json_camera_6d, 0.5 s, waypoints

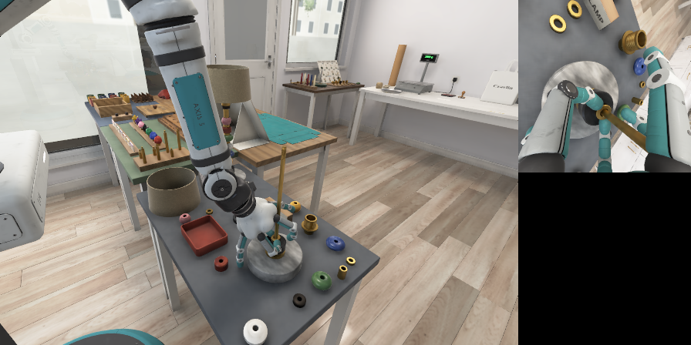R 48 173 638, 53 63 57, 56 24 -79, 31, tips 0 -17 131, 89 -29 145, 21 28 141, -10 15 132, -110 -36 130. Base. Camera 528, 4 -88 -48
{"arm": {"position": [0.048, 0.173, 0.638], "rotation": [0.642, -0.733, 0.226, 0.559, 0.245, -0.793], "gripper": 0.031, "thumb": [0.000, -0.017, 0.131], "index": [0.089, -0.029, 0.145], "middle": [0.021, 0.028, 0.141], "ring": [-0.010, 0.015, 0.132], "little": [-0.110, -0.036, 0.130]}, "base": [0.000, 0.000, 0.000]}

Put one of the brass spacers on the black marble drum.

{"arm": {"position": [0.048, 0.174, 0.638], "rotation": [0.642, -0.733, 0.225, 0.558, 0.245, -0.792], "gripper": 0.034, "thumb": [0.000, -0.018, 0.131], "index": [0.089, -0.029, 0.145], "middle": [0.021, 0.029, 0.142], "ring": [-0.011, 0.016, 0.132], "little": [-0.110, -0.036, 0.130]}, "base": [0.000, 0.000, 0.000]}
